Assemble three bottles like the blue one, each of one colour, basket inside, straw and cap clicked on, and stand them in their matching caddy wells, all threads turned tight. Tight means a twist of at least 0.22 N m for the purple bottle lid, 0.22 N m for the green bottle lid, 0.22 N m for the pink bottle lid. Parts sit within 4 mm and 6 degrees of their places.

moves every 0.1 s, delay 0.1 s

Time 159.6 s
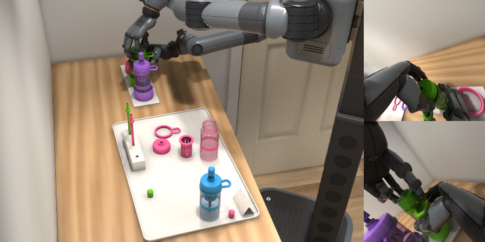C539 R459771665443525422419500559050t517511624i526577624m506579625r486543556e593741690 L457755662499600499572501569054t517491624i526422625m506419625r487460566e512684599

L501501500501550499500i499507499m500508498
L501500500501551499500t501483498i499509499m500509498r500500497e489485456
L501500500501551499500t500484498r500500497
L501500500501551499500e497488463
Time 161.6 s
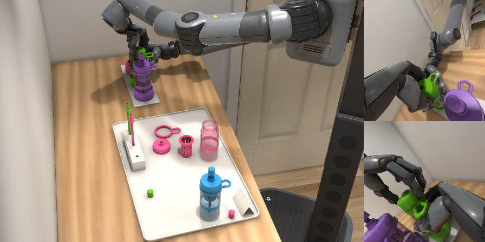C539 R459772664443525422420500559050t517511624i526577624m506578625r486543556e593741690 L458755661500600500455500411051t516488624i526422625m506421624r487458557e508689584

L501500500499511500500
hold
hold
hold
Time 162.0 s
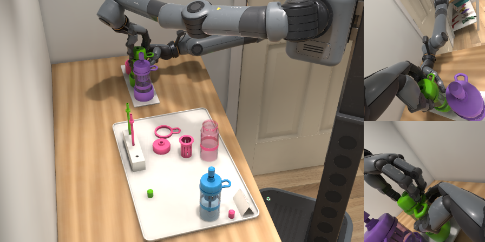C539 R459772664443525422419500559050t517510624i526577624m506578625r486543556e593741690 L459755662500600500440500420051t516488624i526422625m506421624r487458557e512688597

hold
L500499500500499500500t501485499i500507499m500508499r500499499
L500499500500497501500t501493500i500503500m500504500
L499499500500489501500t500501500i500499500m500499500r500501500
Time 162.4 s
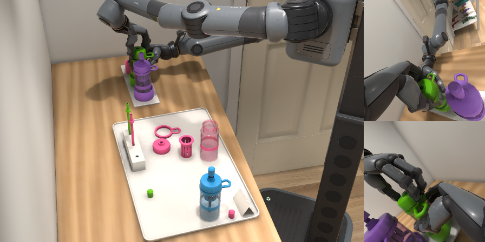C539 R459772664443525422419500559050t517511624i526577624m506578625r486543556e593741690 L459755661500600499441500420051t516488624i526422625m506421624r486458557e512688597

L499498499500481500500t500501500r500501501
L499498498501475500500t500501500i500498500m500498500
L499498500501466501500t500502500i500498500m500498500
L500499501500458501500t500504500i500496500m500496500
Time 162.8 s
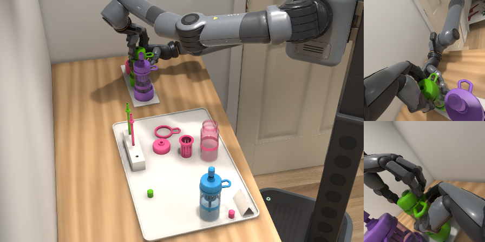C539 R459772664443525422419500559050t517511624i526577624m506578625r486543556e593741691 L458755661500600499462499407054t516490624i527420625m506419625r487458557e508690580

L501499501501458500500t500503500i501494500m500496500r500501504
L501500501502460500500t501501500r500502506e500497472
L501500501501462500500i500498500r500502506
L501500501501462500500r500501505
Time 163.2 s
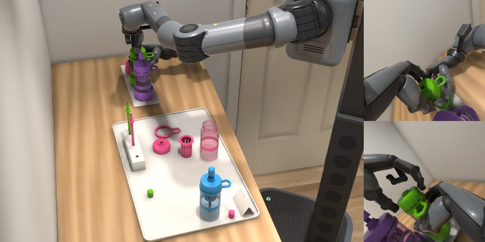C539 R459772664443525422419500559050t517511624i526577624m506578625r486543556e593741691 L458755661499600499522499402062t516493624i527414625m506415625r487459561e506688563

L500499502501460500500t500499500r500500504
L500500501501458500500
L499500501500452501500
L498500501500447501500
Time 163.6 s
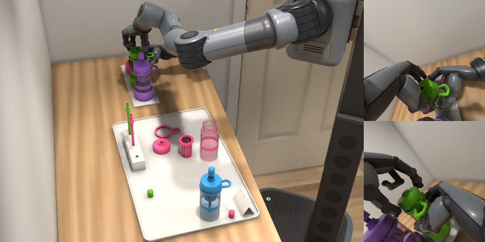C539 R459772664443525422419500559050t517511624i526577624m506578625r486543556e593741690 L458755662500600500572500431062t517492624i527414625m506415625r487460566e508692561

Rt501531494i500486498 L499499501500445501500
L499500501500445500500e506511544
L499500500500445500500
L499500500499445500500
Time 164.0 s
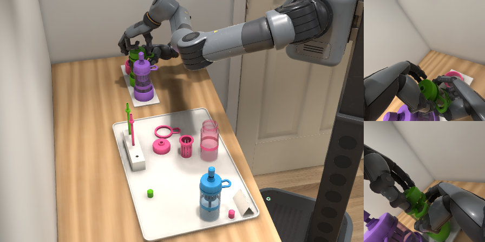C539 R459771664443525422419500559050t516511624i526577625m506578625r486543556e593741690 L457755662500600501600500503061t517492624i527414625m506415625r487460566e510699575

L499500499499445500500
L500500499499452500500t500497500i500502500m500504500e520494557
L502500500499471499500t500495500i500503500m500505500
L502499500499489499500i500503500m500505500
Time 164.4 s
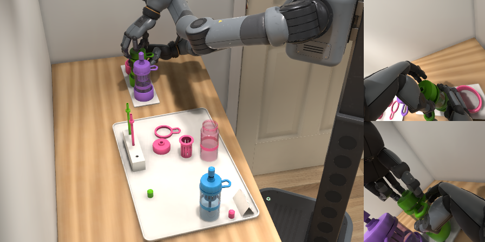C539 R459771664443525422419500559050t516511624i526577625m506578625r486543556e593741690 L457755662499600501570500572061t517492624i527414625m506415625r487460566e517700598

L501500498500497500500t500496500i500504500m500505500
L500500498500503500500t500501500i500504500m500501500
L500500500500516500500i500504500
L500500501500530500500i500505500m500499500
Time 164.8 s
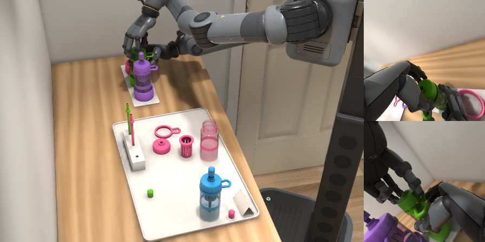C539 R459771664443525422419500559050t516511624i526577625m506578625r486543556e593741690 L457755661499600500563500577054t517490624i527419625m506419625r487460566e518700601

L500500500500543500500i500505500
L501501499500551500500i500502500e483498445
L501501499500555500500t500494499i500502499m500503499
L502501500500555500500t500487499i500504499m500506499r500500497e490490449
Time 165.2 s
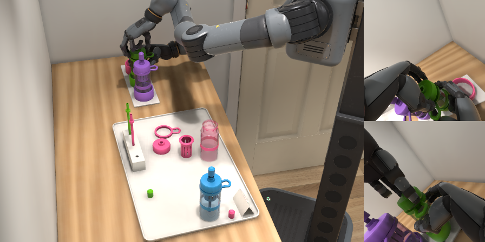C539 R459771664443525422419500559050t516511624i526577625m506578625r486543556e593741690 L457755662499600500596501529054t517491624i526422625m506418625r487460566e511701583

L502501501500555500500t501482498i499508499m500509498
L501500500500555499500t500484499r500500497
L500500499500555499500t500484499i499510499m500509499r500500497e496481474
Rt503530494i500486497 L500500499500552499500r500500497e494473487
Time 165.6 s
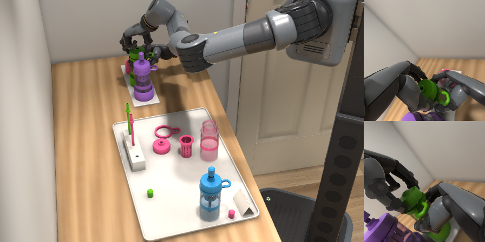C539 R459771664443525422419500559050t516511624i526577625m506578625r486543556e593741690 L458755662499600499587500450051t517488623i526422625m506420624r487460564e508696564

L500500499500545499500m500509498
L499500499500539499500t501484498r500500497
L498500499500537499500
L499500500500537499500
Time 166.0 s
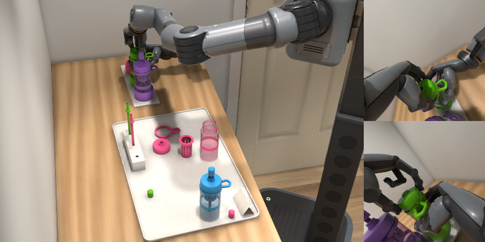C539 R459772664443525422419500559050t517511624i526577624m506578625r486543556e593741690 L458755661499600499535499406050t517488624i526422625m506421624r487460561e506687561

L499500500500538500500r500499498
L499500500500537500500e504516533
L500500500500532499500
L500500499500527499500r500499499
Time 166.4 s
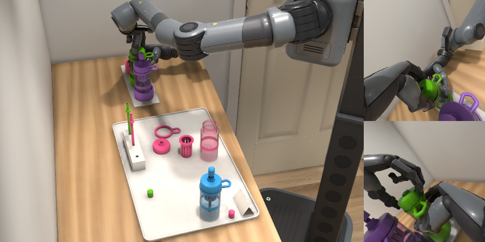C539 R459772664443525422420500559050t517511624i526577624m506578625r486543556e593741690 L458755661498600500481499402050t517488624i526422625m506421624r487459558e507691572

L500500500499525499500
L499500500499524499500t500486499i499508499m500507499r500499499
L501500500500516499500t500494500i500504500m500503500
L502500500500505500500t500501500i500499500m500499500r500501501
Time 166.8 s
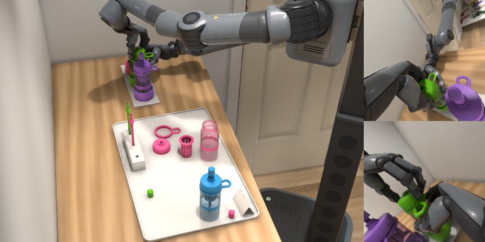C539 R459772664443525422420500559050t518511623i526578624m506579625r486543556e593741690 L458755661499600500445500416050t517488624i526422625m506421624r487458557e510690590

L500500499499491500500t500501500r500501501
L499500499499480500500t500502500i500498500m500498500
L499500499500472500500t500502500i500498500m500498500e493513452
L500500500500463500500t500504500i500495500m500496500
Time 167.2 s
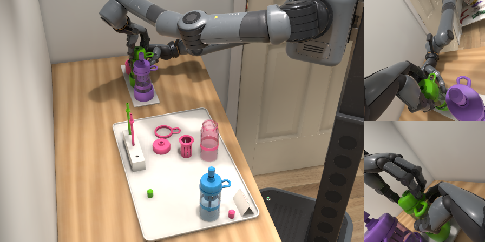C539 R459772664443525422419500559050t517511623i526577624m506578625r486543556e593741690 L458755661499600499453499412054t517490624i527420625m506419625r487459558e509691584

L500499501501457500500t500502500i501494500r500501504
L501500501501457500500r500501505
L502500502501459500500i500498500r500501506
L501500502501459500500i500501500r500500505
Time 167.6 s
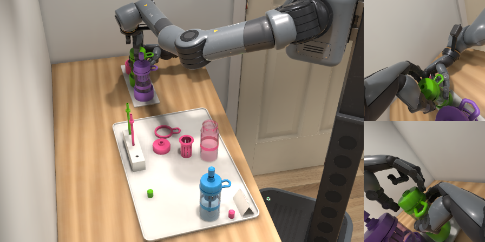C539 R459772664443525422419500559050t517511623i526577624m506578625r486543556e593741691 L458755661499600499510499400062t517493624i527414625m506415625r487460561e508694565

L500499502502458500500r500500504e505513490
L500499502501457501500
L499500501501453501500
L498500501501449500500r500500501
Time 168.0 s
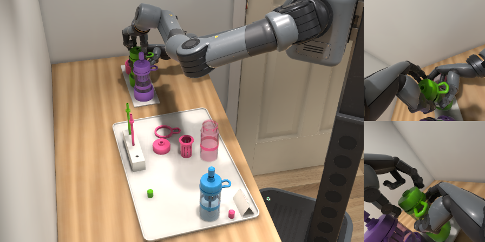C539 R459772664443525422419500559050t517511623i526577624m506578625r486543556e593741690 L458755662500600500566500425062t517493624i527415625m506415625r487460566e509698560

L498500501500446500500e505515533
L499500501499445500500
L499500500499445500500
L499500499499445500500e511503555
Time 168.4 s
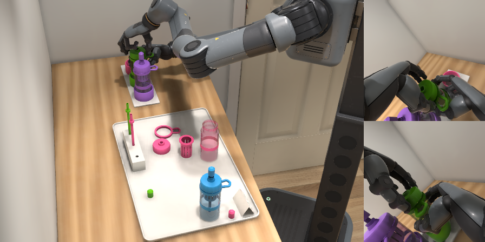C539 R459772664443525422419500559050t517511623i526577624m506578625r486543556e593741690 L457755662500600501600500492061t517493624i527415625m506415625r487460567e512705573

L499500499499445500500
L500500499499445500500m500501500e519488564
L502500499499460499500t500496500i500504500m500505500
L502499500499482500500
